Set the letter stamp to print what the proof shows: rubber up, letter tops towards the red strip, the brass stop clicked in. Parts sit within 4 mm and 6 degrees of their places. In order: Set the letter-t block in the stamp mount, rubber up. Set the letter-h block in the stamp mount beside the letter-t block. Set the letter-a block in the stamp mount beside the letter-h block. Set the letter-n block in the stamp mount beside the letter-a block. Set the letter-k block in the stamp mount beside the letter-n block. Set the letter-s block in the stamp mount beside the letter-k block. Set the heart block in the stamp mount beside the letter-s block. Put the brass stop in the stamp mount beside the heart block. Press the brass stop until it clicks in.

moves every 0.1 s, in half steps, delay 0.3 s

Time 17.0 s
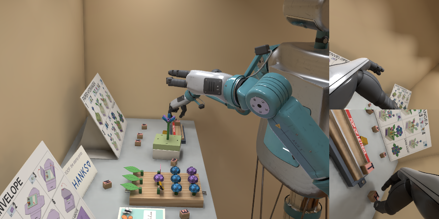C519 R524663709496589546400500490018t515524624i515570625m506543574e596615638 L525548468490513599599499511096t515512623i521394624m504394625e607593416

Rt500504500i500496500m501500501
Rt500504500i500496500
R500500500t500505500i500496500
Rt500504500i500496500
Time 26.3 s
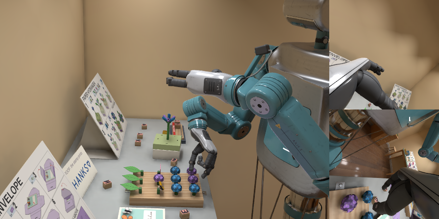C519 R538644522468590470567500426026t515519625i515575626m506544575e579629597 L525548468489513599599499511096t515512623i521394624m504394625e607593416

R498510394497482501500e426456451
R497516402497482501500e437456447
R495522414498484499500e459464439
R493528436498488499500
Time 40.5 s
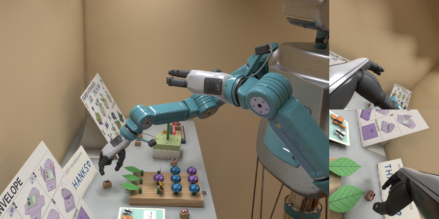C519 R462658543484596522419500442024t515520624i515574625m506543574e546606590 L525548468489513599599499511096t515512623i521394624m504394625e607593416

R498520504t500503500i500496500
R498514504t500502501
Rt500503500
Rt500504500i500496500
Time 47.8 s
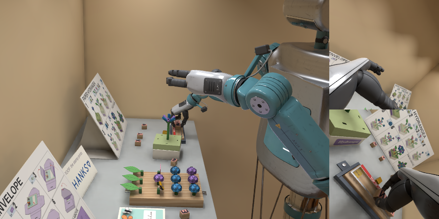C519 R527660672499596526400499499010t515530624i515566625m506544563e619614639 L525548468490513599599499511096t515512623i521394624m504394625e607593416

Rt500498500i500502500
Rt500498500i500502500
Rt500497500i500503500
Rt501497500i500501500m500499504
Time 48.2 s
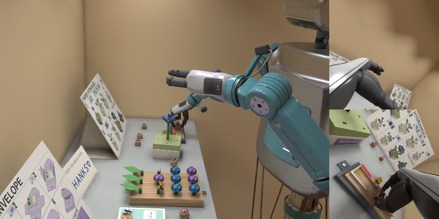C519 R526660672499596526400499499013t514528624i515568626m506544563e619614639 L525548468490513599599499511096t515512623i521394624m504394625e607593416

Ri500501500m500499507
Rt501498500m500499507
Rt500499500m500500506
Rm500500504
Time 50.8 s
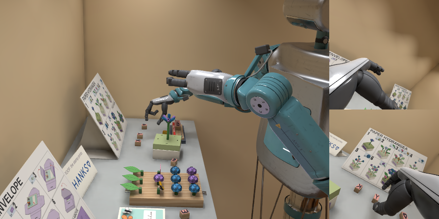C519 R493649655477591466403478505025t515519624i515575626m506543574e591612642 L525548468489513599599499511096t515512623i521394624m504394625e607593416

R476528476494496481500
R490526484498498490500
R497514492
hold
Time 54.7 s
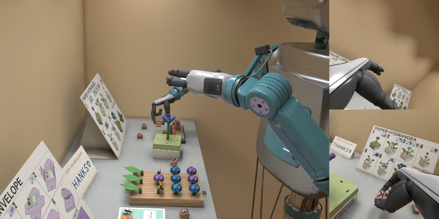C519 R508647654492590456400491501011t515528624i515563625m507544564e601609645 L525548468490513599599499511096t515512623i521394624m504394625e607593416

R552534535500498504500
R531536527499498502500
R513532518
R503520508
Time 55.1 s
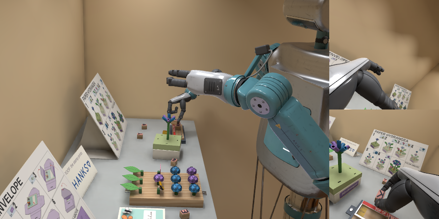C519 R524650663488589456401487500011t515528624i515563625m507544563e610611644 L525548468490513599599499511096t515512623i521394624m504394625e607593416

hold
hold
hold
R500502500
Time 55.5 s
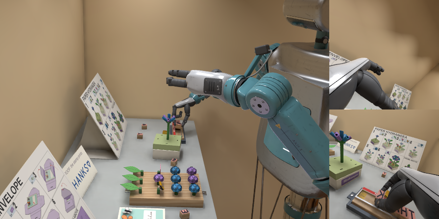C519 R527656666488589455401486499011t515528624i515563625m507544563e609611644 L525548468490513599599499511096t515512623i521394624m504394625e607593416

R500506500
R500508500
R500510500
R502508501
R503506504501500498500
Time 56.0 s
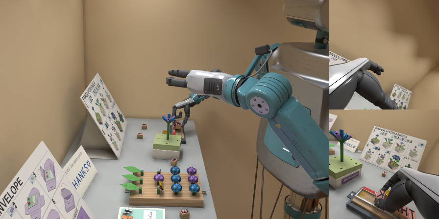C519 R527656666488589456401486499011t515528624i515563625m507544563e609611644 L525548468489513599599499511096t515512623i521394624m504394625e607593416

R503504504501500494500
R500506504501500489500
R495508504498500486500
R495510506500500482500
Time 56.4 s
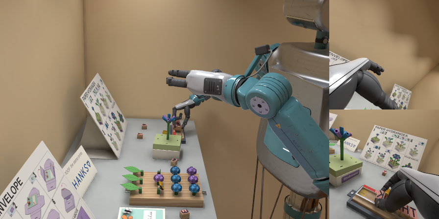C519 R527658666489589456401487499011t515528624i515563625m507544563e608611644 L525548468490513599599499511096t515512623i521394624m504394625e607593416

R495506506501500485500
R496502507
R499500506
R501502503
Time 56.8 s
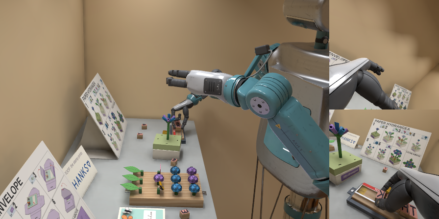C519 R526659667499590456400498499010t515528624i515564625m507544563e604608647 L525548468489513599599499511096t515512623i521394624m504394625e607593416

Rt500508498i501492498
R500502500t500499500i500499500
Ri500501500
Rt500499500i500502500
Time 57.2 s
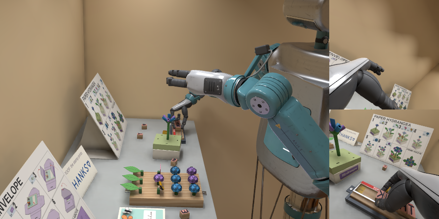C519 R526660668500590456400500499010t515528624i515564625m507544563e603608647 L525548468490513599599499511096t515512623i521394624m504394625e607593416

Rt500499500i500502500
Rt500498500i500503500
Rt500496500i500506500m500499504
Rt500497500m500500506
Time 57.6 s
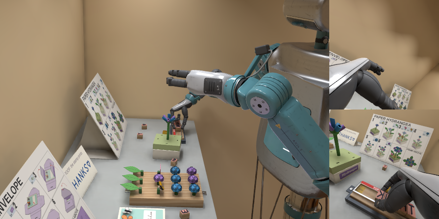C519 R526660668500590456400500499014t515526625i515566626m507544563e603608647 L525548468490513599599499511096t515512623i521394624m504394625e607593416

Rt500499500i500505500m500500506
Rm499500506
Ri500499500m499500505
hold
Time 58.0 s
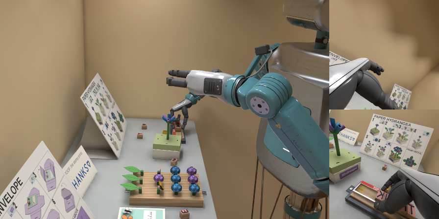C519 R526660668500590456400500499019t515523625i515571626m507543568e603608647 L525548468490513599599499511096t515512623i521394624m504394625e607593416

hold
Rm500500501e503490508
Re510474521
Re513462531
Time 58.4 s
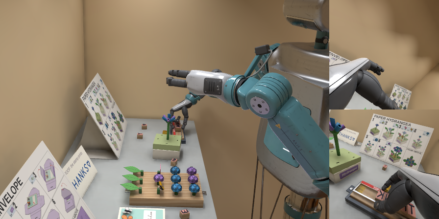C519 R526660668500590456400500499019t515523625i515571626m506543573e603608647 L525548468490513599599499511096t515512623i521394624m504394625e607593416

Re511460531
Re508458529
Re502458528
R500498500t501496500i500503500e501464521
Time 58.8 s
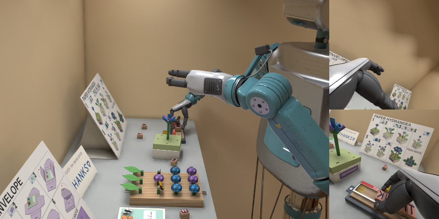C519 R526660668501590456400500499019t515523625i515571626m506543574e606601652 L525548468490513599599499511096t515512623i521394624m504394625e607593416

R500490500i500504500e503482511
R500480500t500496500
R500464500
R506460492503500499500
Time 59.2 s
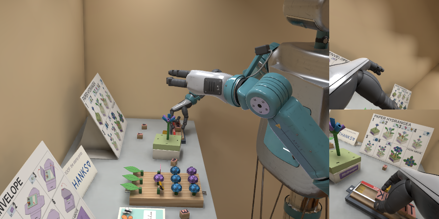C519 R526660668501590456400500499021t515521625i515573626m506543574e606593657 L525548468490513599599499511096t515512623i521394624m504394625e607593416

R524476476512504499500
R542496454521508499500e587486493
R556506430524508501500e606504473
R562510415526508507500e610530448
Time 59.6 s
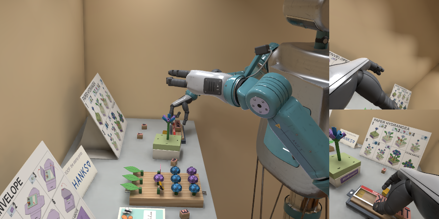C519 R527653667501591458400500499025t515519625i515575626m506543574e614590658 L525548468490513599599499511096t515512623i521394624m504394625e607593416

R557514406525510508500e603558422
R550518402525510508500e588572403
R540520399525510508500e572570395
R531520397523512507500
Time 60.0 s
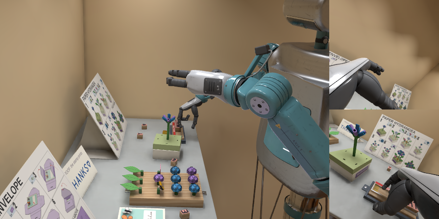C519 R539655653496597476400497506025t515519625i515575626m506543574e636595648 L525548468490513599599499511096t515512623i521394624m504394625e607593416

R523520395524512506500e540554390
R515518393525512504500e525544398
R504514392526514502500e509542403
R492506393525514499500e489544411
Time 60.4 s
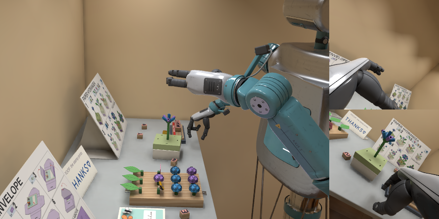C519 R547659631489599494402490514025t515519625i515575626m506543574e649609624 L525548468490513599599499511096t515512623i521394624m504394625e607593416

R481496396524514497500e467548425
R471484400522512491500e437556443
R456472406522512489500e401564461
R443462419519512485500e365564474
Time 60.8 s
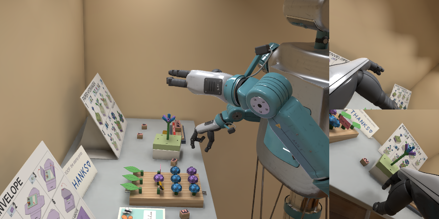C519 R547661608488598513404485522025t515519625i515575626m506543574e648619604 L525548468489513599599499511096t515512623i521394624m504394625e607593416

R430454435516510481500e334554482
R424456456515508479500e328534481
R423468483513506480500e354514477
R434488502508504484500
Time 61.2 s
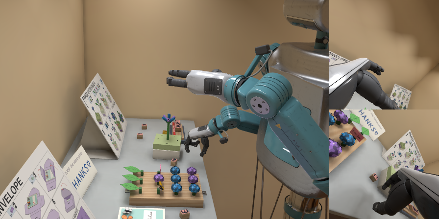C519 R538654589499596528405490529025t515519625i515575626m506543574e621632597 L525548468489513599599499511096t515512623i521394624m504394625e607593416

R460510513
R484520514502500496500
R497514510
hold
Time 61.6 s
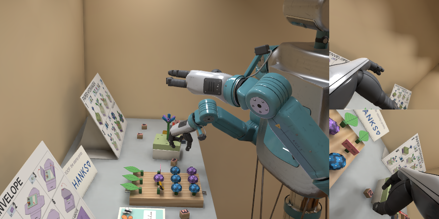C519 R523649587512592536405499533025t515519625i515575626m506543574e599634594 L525548468489513599599499511096t515512623i521394624m504394625e607593416

hold
R494522504497500501500t500503500i500498500
R488546510t500505499i500496499e504500522
R489552512t501509499i501491499m500500498e498498539
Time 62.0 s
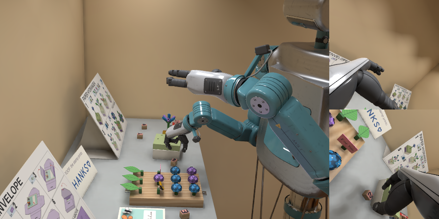C519 R522652588513592537405500533025t515519625i515575626m506543574e599634594 L525548468489513599599499511096t515512623i521394624m504394625e607593416

R492548512t500503500i500496500m500501500e497494541
R497538510499500502500t500504500i500496500e502496528
R502528510t499499500i499500500m500500501
R502518505t499503500i499496500
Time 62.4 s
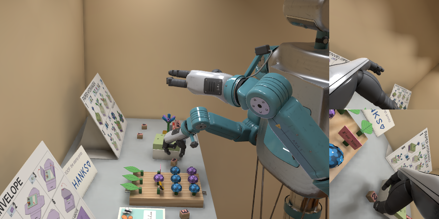C519 R520661590513592536405500533016t516525624i516569625m506543573e599633600 L525548468490513599599499511096t515512623i521394624m504394625e607593416

R500510504t500503500
R501506503i500496500
Rt500504500i500495500
Ri500495500
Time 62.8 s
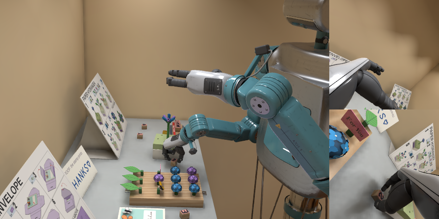C519 R520666592512593536406500533013t515527624i515567625m506543574e600633603 L525548468490513599599499511096t515512623i521394624m504394625e607593416

Rt500503500i501495500
Rt500501499i500497499
Rt501507498i501492497m500500498
R501496498t501514496i502487495m500500497
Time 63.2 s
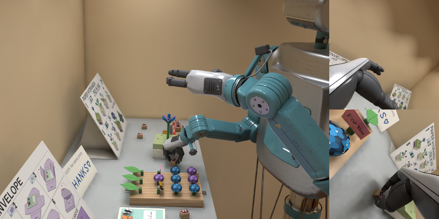C519 R520667592512593536406500533008t515530624i515563626m506543574e600633603 L525548468489513599599499511096t515512623i521394624m504394625e607593416

R505482494501494498500t501516495i502487495m500500497
R512466486499484497500i502487496m500500497
R527456482497464492500t502515496m500500497
R542456483495446488500m500500497
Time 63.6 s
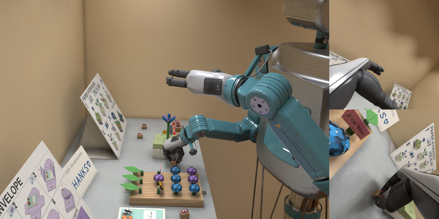C519 R520666592512593536405500532006t515530624i516560625m506544572e600633603 L525548468490513599599499511096t515512623i521394624m504394625e607593416

R549460496493434487500m500500497
R550464512491428486500e537458607
R547468531487426486500m500500497
R541470548483426489500
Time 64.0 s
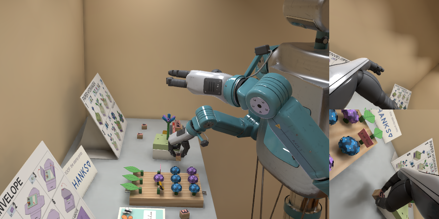C519 R527657588506593536400506502006t515531624i515561625m506544568e606630614 L525548468490513599599499511096t515512623i521394624m504394625e607593416

R532470564480426492500m500500497e549390633
R526470576479428494500e548376617
R516472587479434498500e542380589
R504474597479440502500m500501499e529404558
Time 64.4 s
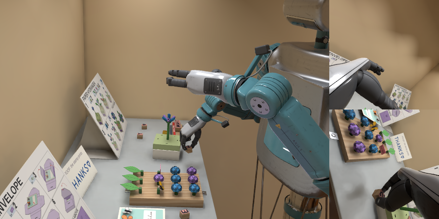C519 R536650596496596528415511448006t515532624i515561625m506544565e615612641 L525548468490513599599499511096t515512623i521394624m504394625e607593416

R492478604480444508500e513440531
R485482609485448512500e494470517
R477490610491450518500e478494509
R475498606495454522500
